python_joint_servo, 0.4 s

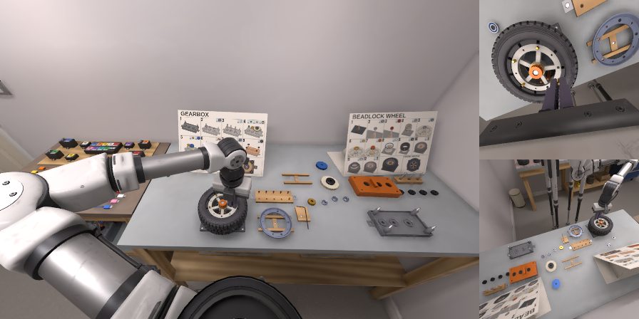R joints -72 107 90 134 78 79 -48, 587 23 127, 1 0 -100, -23 -97 0, 5. Torso joints 689. Base. Head 0 42. Camera 254 0 627, 74 0 -67, 0 -100 0
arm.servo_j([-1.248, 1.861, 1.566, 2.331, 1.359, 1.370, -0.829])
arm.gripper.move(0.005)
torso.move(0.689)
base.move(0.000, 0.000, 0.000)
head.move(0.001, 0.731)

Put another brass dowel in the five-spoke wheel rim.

arm.servo_j([-1.378, 1.855, 1.621, 2.373, 1.405, 1.333, -0.960])
arm.gripper.move(0.000)
